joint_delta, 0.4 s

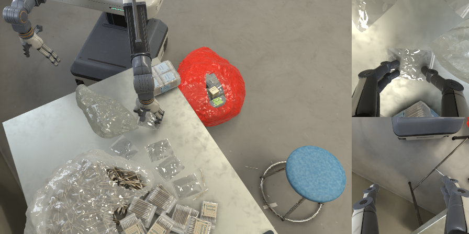R joints -5 91 13 0 -91 -85, 482 -131 578, 0 0 -100, 0 100 0, 126, tips 0 -75 146, 12 74 147, -12 74 147. L joints 24 87 208 0 -87 66, 621 429 537, 0 0 -100, 1 -100 0, 44, tips 0 31 145, 12 -29 146, -12 -29 146. Torso joints 306. Camera 1152 691 1597, -47 -13 -88, -27 96 0

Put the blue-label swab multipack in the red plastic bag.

L508500509500500333501t500500500i500499500
